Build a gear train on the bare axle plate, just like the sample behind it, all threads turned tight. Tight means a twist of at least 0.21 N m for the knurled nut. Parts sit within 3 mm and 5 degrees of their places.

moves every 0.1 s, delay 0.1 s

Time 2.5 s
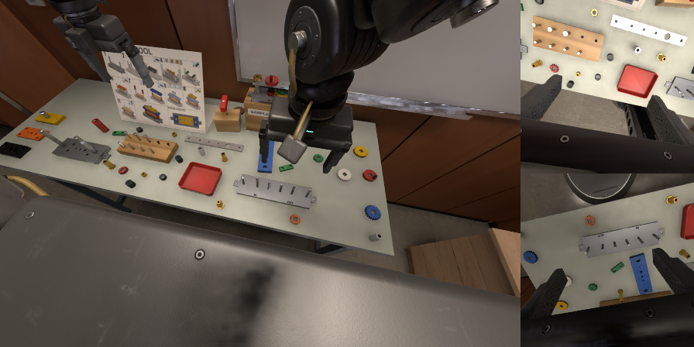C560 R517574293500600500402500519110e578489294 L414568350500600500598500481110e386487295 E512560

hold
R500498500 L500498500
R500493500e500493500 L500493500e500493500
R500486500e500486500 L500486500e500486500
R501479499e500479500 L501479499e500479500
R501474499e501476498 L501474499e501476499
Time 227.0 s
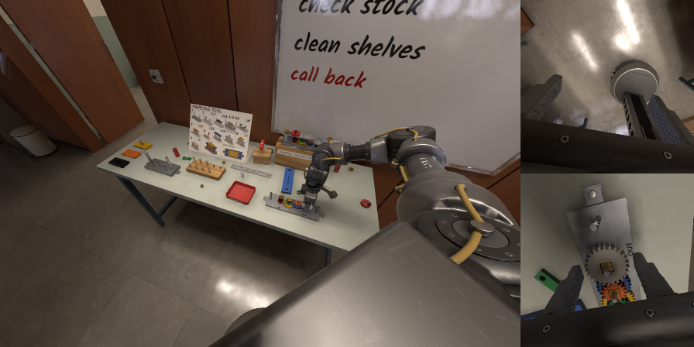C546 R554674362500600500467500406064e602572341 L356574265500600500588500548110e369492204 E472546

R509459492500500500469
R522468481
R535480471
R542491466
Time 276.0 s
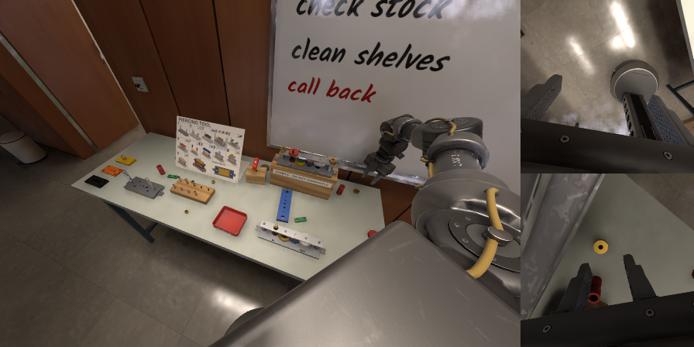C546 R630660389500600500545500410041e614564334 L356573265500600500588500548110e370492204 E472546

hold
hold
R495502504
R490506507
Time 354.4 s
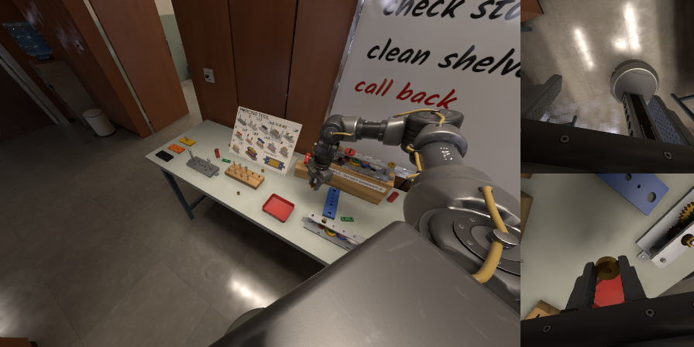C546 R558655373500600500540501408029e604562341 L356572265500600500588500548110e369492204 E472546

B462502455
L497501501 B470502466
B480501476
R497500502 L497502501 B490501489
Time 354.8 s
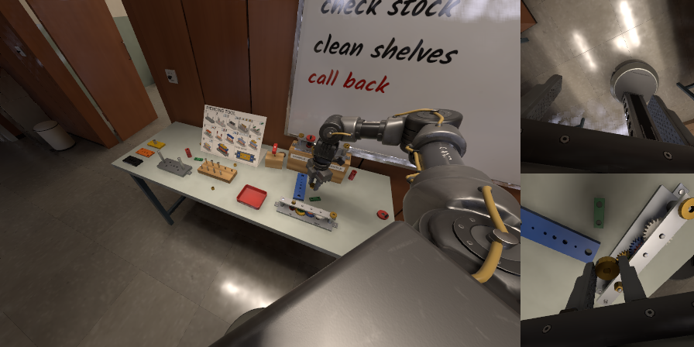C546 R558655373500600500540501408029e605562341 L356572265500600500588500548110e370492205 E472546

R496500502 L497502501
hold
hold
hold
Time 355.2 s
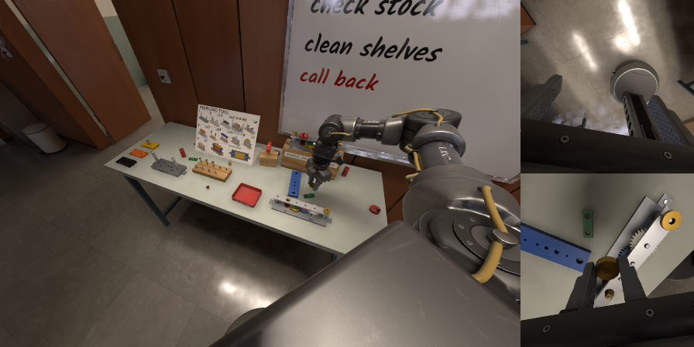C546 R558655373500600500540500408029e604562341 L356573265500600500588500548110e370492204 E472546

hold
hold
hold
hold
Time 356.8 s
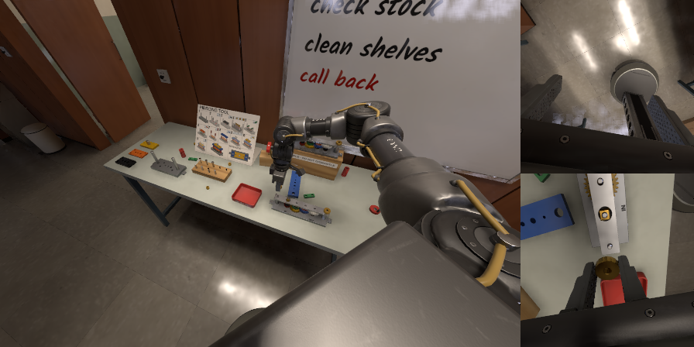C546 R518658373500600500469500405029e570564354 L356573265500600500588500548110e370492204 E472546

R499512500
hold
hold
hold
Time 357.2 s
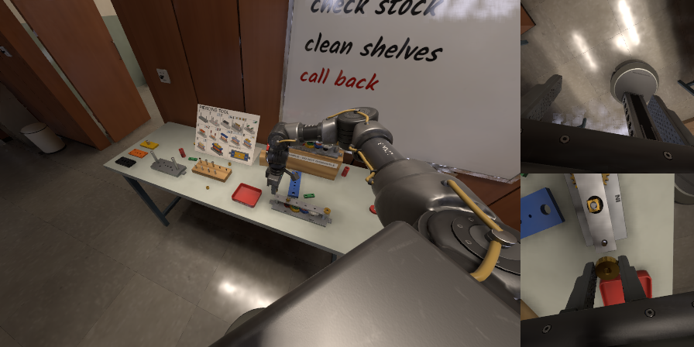C546 R516663373500600500465500406029e567568354 L356573265500600500588500548110e370492203 E472546

hold
R503501499501500503500
R506502498503500506500
R509504497503500508500
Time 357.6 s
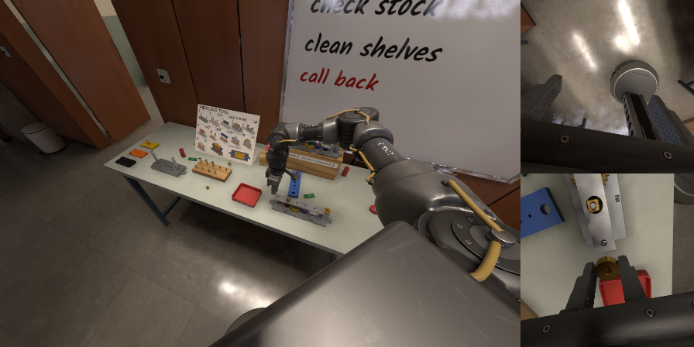C546 R516663373499600500465500406029e568568354 L356573265500600500588500548110e370492204 E472546

R509504497503500508500
R508506498503500507500
R505509498502500505500
R501511499501500503500
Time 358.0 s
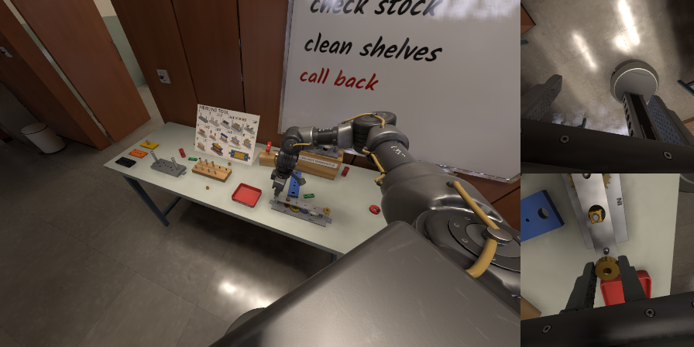C546 R519665372489599505465500406029e579570351 L356573265500600500588500548110e369492204 E472546

R500511500
R500509500
R500506500
R500505500
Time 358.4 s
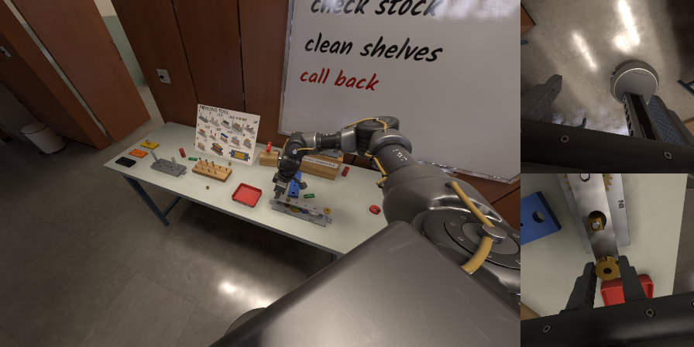C546 R520669371486599505465500406029e581573350 L356573265500600500588500548110e370492204 E472546

R500505500
hold
R500501500
hold
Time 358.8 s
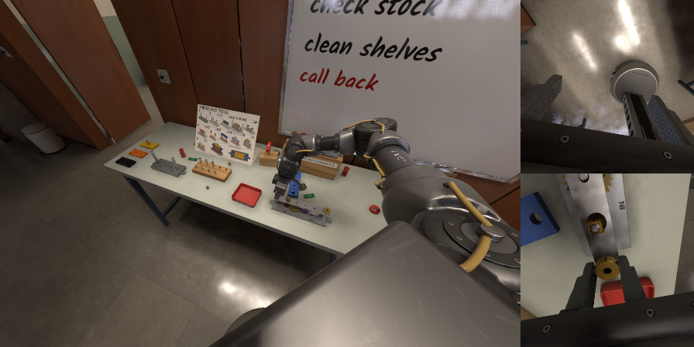C546 R520671372486599505465500406029e580574350 L356573265500600500588500548110e370492204 E472546

hold
R500501500500500500511
hold
hold
hold
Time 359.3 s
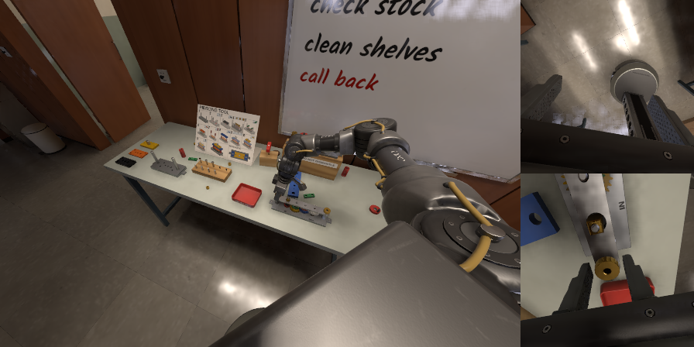C546 R520671372486599505465500406040e580574350 L356573265500600500588500548110e370492204 E472546

hold
R501499500499500498500
R501499500499500496500
R500499500499500496500
R499500499498500496500
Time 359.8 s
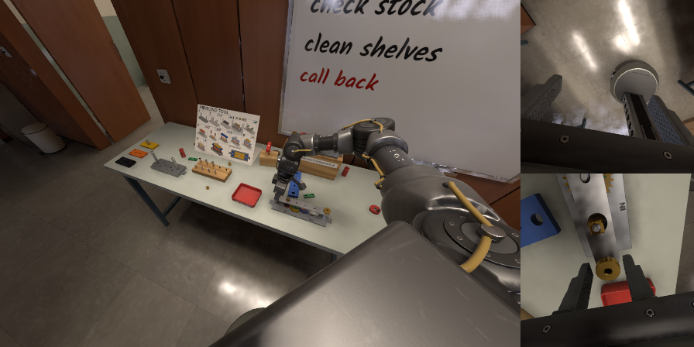C546 R520671372489599505465500406040e578573351 L356573265500600500588500548110e370492204 E472546

R500500500498500496500
R500500500498500496500
R500500499499500496500
R500500500499500496500
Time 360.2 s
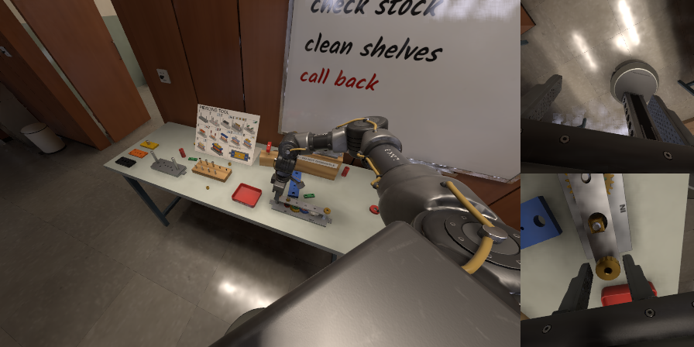C546 R520671371494600502465500406040e575573351 L356573265500600500588500548110e370492204 E472546

R501499500499500496500
R500499500499496497500
R500500500499487498500
R500500500499476499500
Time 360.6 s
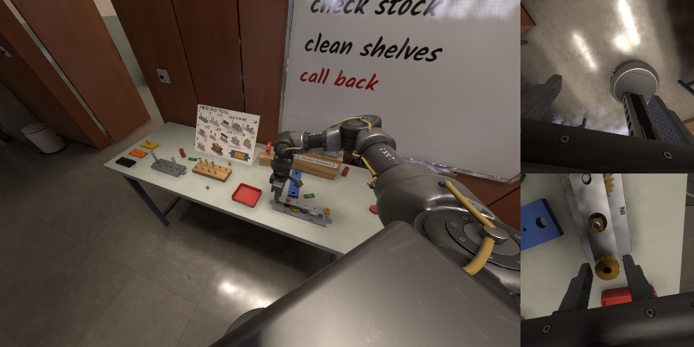C546 R520671371499600501469500405040e570573352 L356573265500600500588500548110e370492204 E472546

R500500500500464499500e496490502
R500500499500456500500
R500500500500452500500
R500500500500451500500
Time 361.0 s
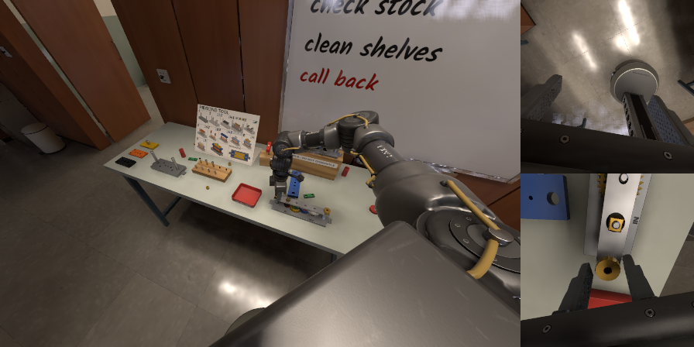C546 R520671371500600500510500401040e569570353 L356573265500600500588500548110e370492204 E472546

R500499500501450500500
R500500500500450500500e495489502
R500500500500450500500
R500500500500451500500
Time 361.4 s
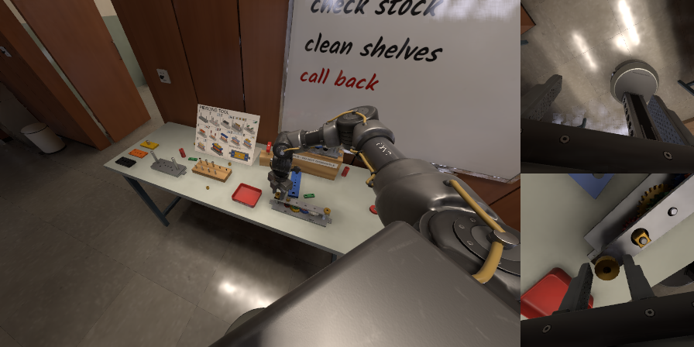C546 R520671371500600500571500430040e567567354 L356573265500600500588500548110e370492204 E472546

R500499499501451500500
R500499500500451500500
R500500500500450500500
R500500500500450500500e497498501
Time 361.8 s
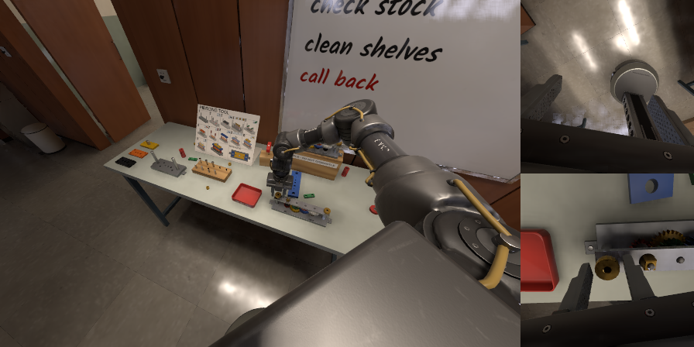C546 R520671371500600500600500491040e566564354 L356573265500600500588500548110e370492204 E472546

R501500499500450500500
R500500500500451500500e500501500
R500500500501451500500
R500500500501450500500e501502500
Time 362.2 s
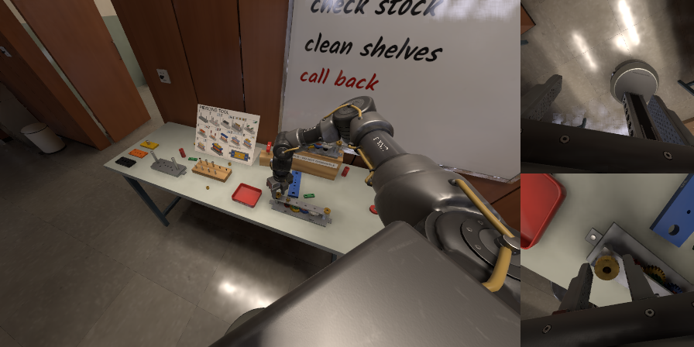C546 R520671371500600500583500556040e565562355 L356573265500600500588500548110e370492204 E472546

R500499500500450500500
R501500500500451500500e501502500
R500499501500451500500
R500500500500450500500e501504500
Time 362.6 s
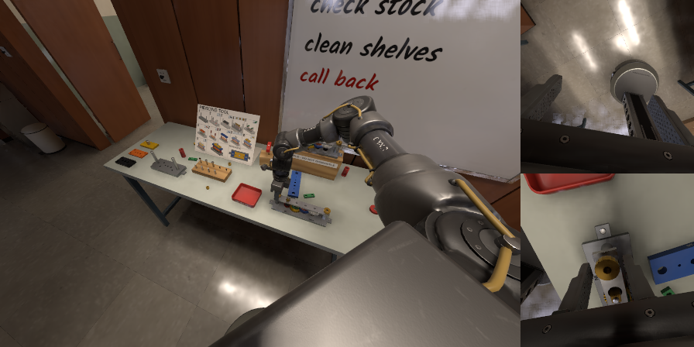C546 R520671371500600500528500596040e565562355 L356573265500600500588500548110e370492204 E472546

R499500500500450500500
R501501499500452500500
R501499500500453500500e501501500
R500499500500459500500
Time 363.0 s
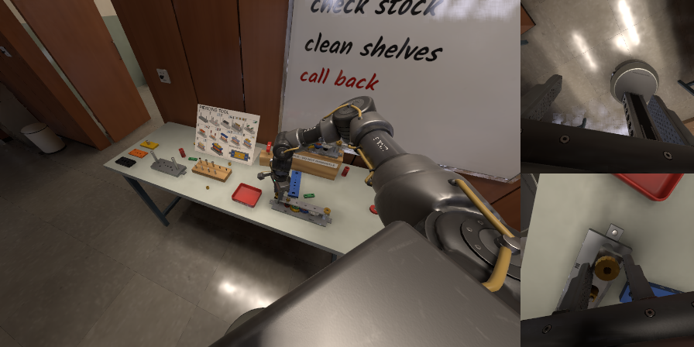C546 R520671371500600500461500592040e564562355 L356573265500600500588500548110e370492204 E472546

R500500500500470500500
R500500500501481500500
hold
hold
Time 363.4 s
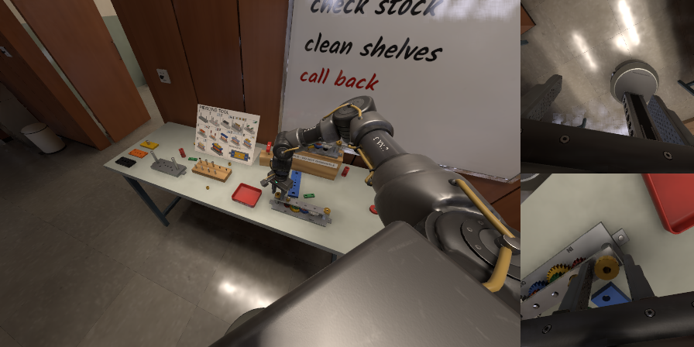C546 R520671372500600500425500566040e564562355 L356573265500600500588500548110e370492204 E472546

hold
R500500500500500500479
hold
hold
hold
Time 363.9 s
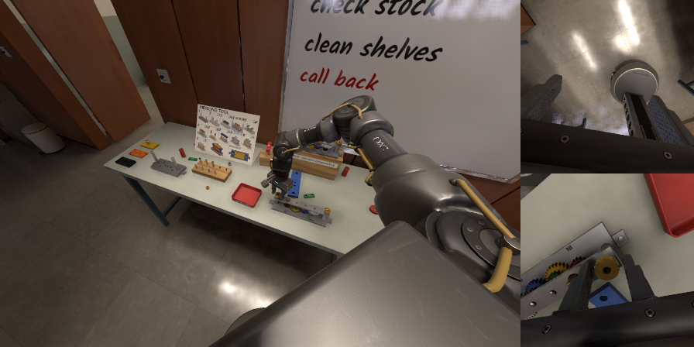C546 R520671372500600501424499564036e564562355 L356573265500600500588500548110e370492204 E472546

R500500500
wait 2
R500501500
R500501500499512500500
R500501500499533500500
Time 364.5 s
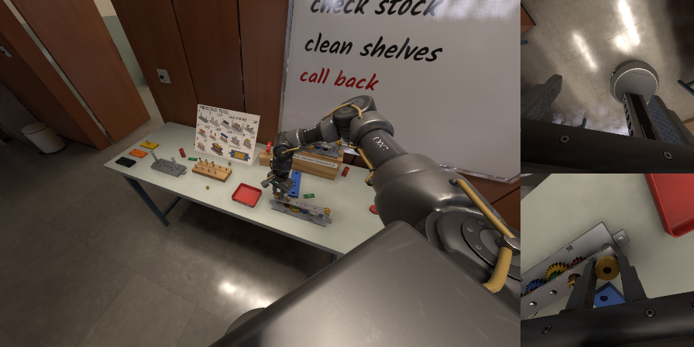C546 R520671372500600500424499565029e565562355 L356573265500600500588500548110e370492204 E472546

R500501500500550500500
R500501500500557500500
R500501500500557500500
R500501500500557500500
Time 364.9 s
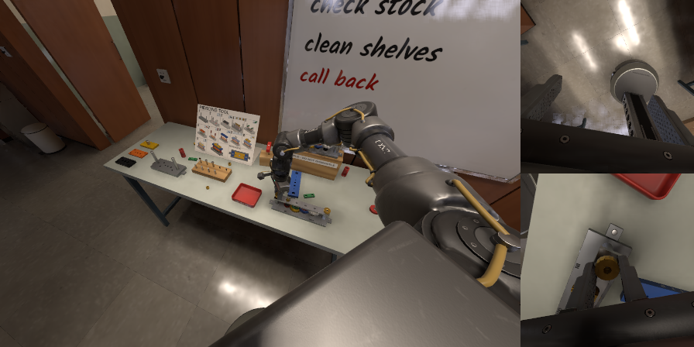C546 R520671371500600500480500598029e566565354 L356573265500600500588500548110e370492204 E472546

R500501500500557500500
R500501500500558500500
R500501500500558501500
R500501500500558501500e504508498
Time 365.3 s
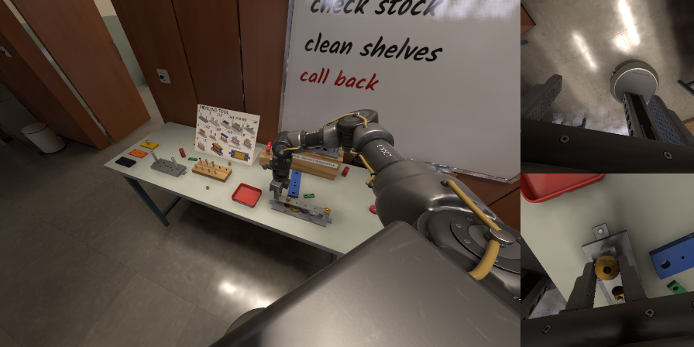C546 R520671371500600500556500583029e568570353 L356573265500600500588500548110e370492204 E472546

R500501500500557500500
R500501500500557500500
R500501500500557501500
R500501500500557501500
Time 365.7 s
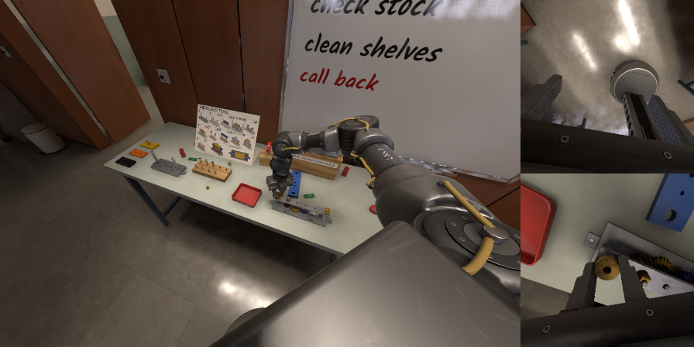C546 R520671371500600500598499519029e570573353 L356573265500600500588500548110e370492204 E472546

R500501500500557501500
R500501500500557501500
R500501500500557501500
R500500500500557501500e502503499
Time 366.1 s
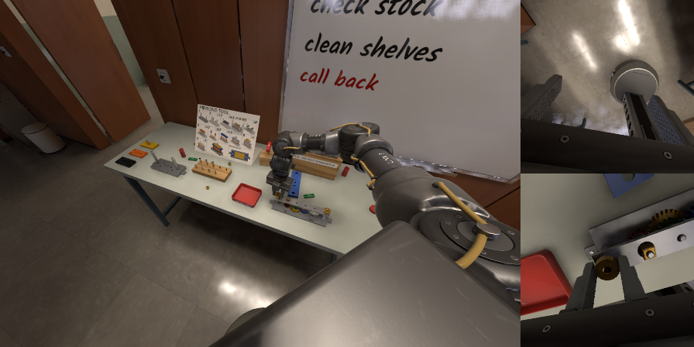C546 R520671371500600500583500444029e571578351 L356573265500600500588500548110e370492204 E472546

R500500500500557500500e500498500
R500500500500557500500
R500500500500557500500e501498500
R500500500500557500500
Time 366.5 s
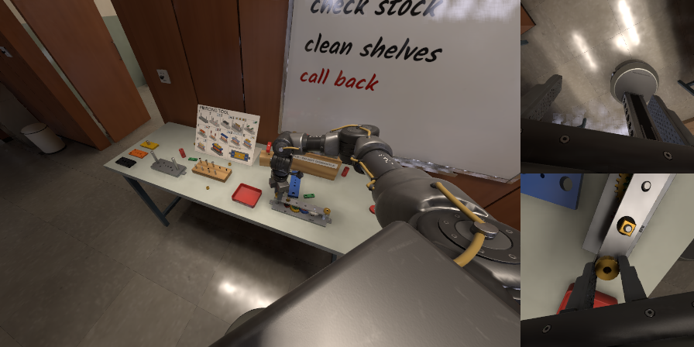C546 R520671371500600500519500402029e571579351 L356573265500600500588500548110e370492204 E472546

R500500500500557500500e501499500
R500500500501557500500e501499500
R500500500501557500500
R500500500500557500500e501499500
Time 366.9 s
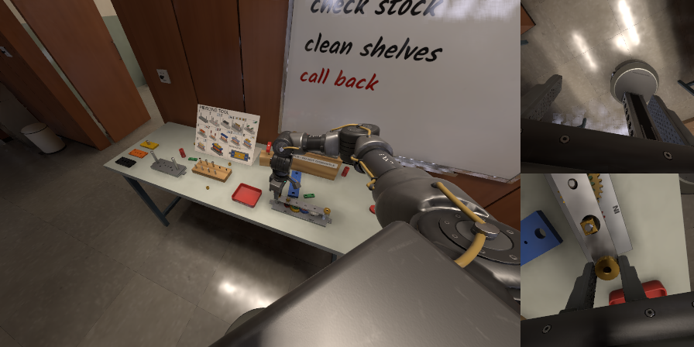C546 R520671371500600500443500418029e571578351 L356573265500600500588500548110e370492204 E472546

R500500500500557500500
R500500500500557500500e501502499
R500500500500545500500
R500500500500524500500
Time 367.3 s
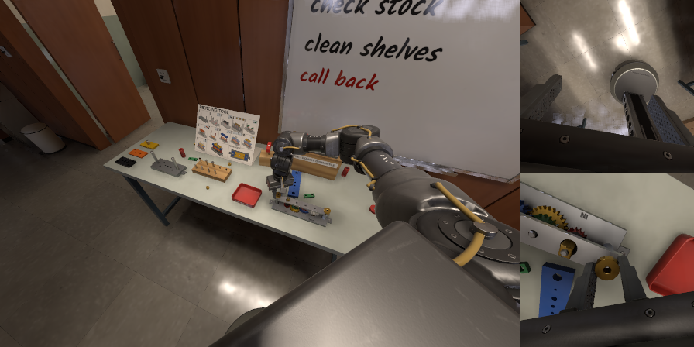C546 R520671371500600500401500487029e571579351 L356573265500600500588500548110e370492204 E472546

hold
hold
hold
R500500500500500500510
R500500500500500500508
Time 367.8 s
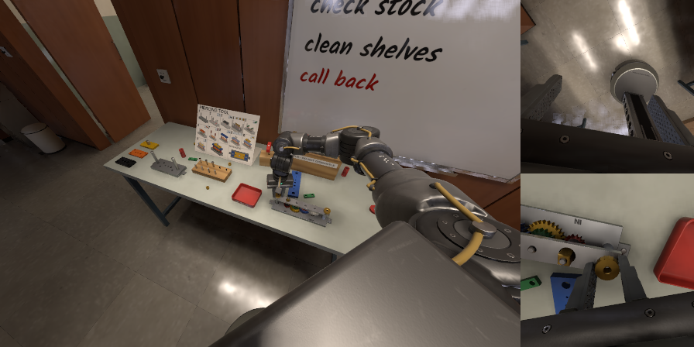C546 R520671371500600500400500493029e571580351 L356573265500600500588500548110e370492204 E472546

hold
hold
R500500500500488500500
R500500500500467500500
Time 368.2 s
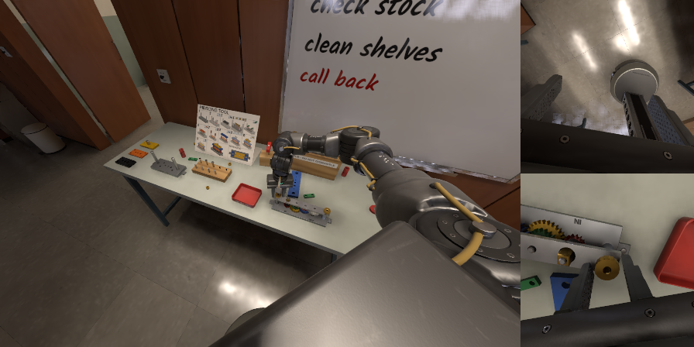C546 R520671371500600500400500493037e571580351 L356573265500600500588500548110e370492204 E472546

R500500500500451500500
R500499500500444500500e498489503
R500499499500443500500
R500500499500443500500
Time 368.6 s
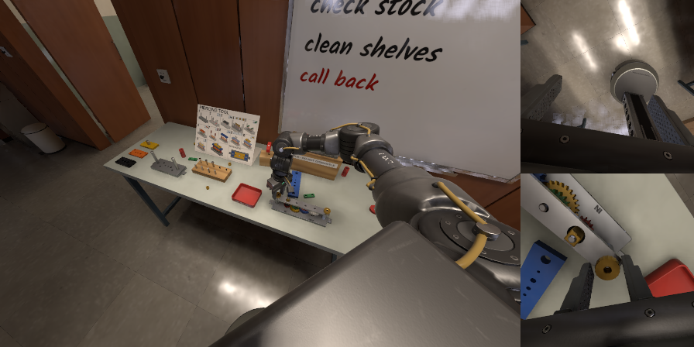C546 R520671371500600500426500433037e571578351 L356573265500600500588500548110e370492204 E472546

R500500500500443500500
R500500501500443500500e496490503
R500499500500443500500
R500500499500444500500
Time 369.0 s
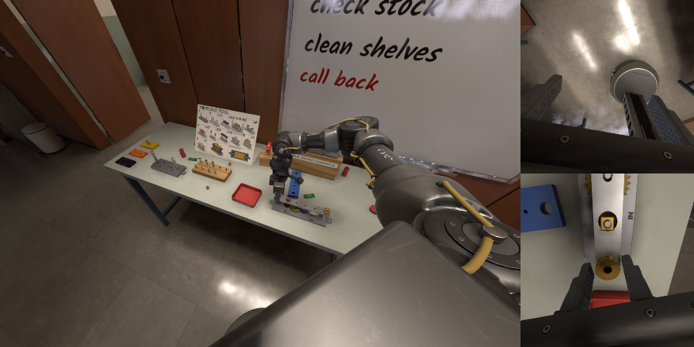C546 R520671371500600500506500400037e569573353 L356573265500600500588500548110e370492204 E472546

R500500500500444500500
R500500500500443500500e497488502
R500499500500443500500
R500499500500444500500
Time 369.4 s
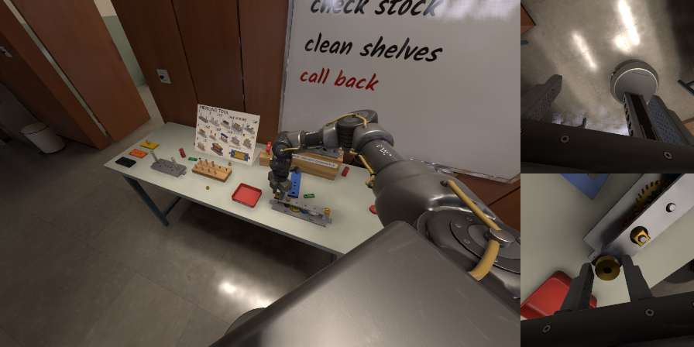C546 R520671371500600500568500427037e568570353 L356573265500600500588500548110e370492204 E472546

R501500500500443500500
R500500500500443500500e494487502
R500500500500443500500
R499499500500443500500
